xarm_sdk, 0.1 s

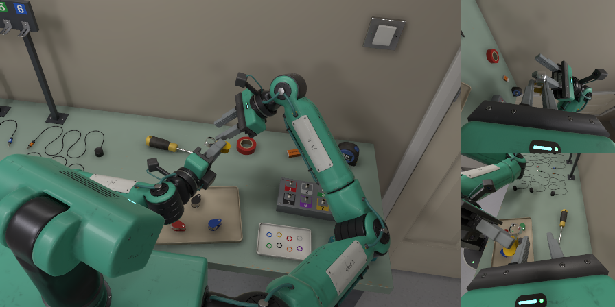R 598 -116 219, -8 73 -68, 97 22 13, 37. L 541 -121 215, 90 -43 -3, -8 -23 97, 17. Camera -154 -211 961, 67 6 -74, 13 -99 4
right.set_servo_cartesian([597.6, -116.1, 218.9, 169.1, -46.1, 111.0])
right.set_gripper_position(288)
left.set_servo_cartesian([541.4, -121.1, 215.0, 91.7, -13.8, 64.1])
left.set_gripper_position(131)

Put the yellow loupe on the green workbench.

right.set_servo_cartesian([594.3, -147.0, 210.9, 170.0, -46.8, 106.3])
left.set_servo_cartesian([540.8, -121.8, 215.2, 91.7, -13.9, 64.1])
left.set_gripper_position(3)
